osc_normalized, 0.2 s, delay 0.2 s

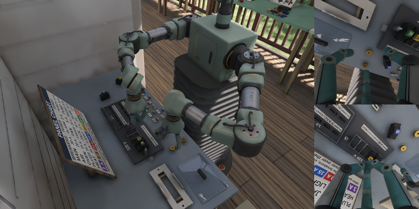R 507 71 160, 0 0 -100, -26 97 0, 0, tips 0 -4 145, 5 3 145, -4 4 147. L 404 222 128, 0 0 -100, 84 -54 0, 77, tips 0 53 147, 37 -22 147, -37 -22 147. Base. Camera 726 704 901, -33 -64 -69, -89 46 -1

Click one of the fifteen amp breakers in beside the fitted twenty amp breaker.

[-0.053, -0.348, 0.002, -0.005, 0.006, 0.254, 0.87, 0.000, -0.079, 0.057, 0.086, 0.054, 0.092, -0.088, 0.054, 0.101, -0.048, -0.223, -0.098, -0.005, -0.005, -0.157, 0.41, 0.000, -0.050, 0.000, -0.039, 0.022, 0.000, 0.039, 0.022, 0.000, 0.000, 0.000, 0.000]
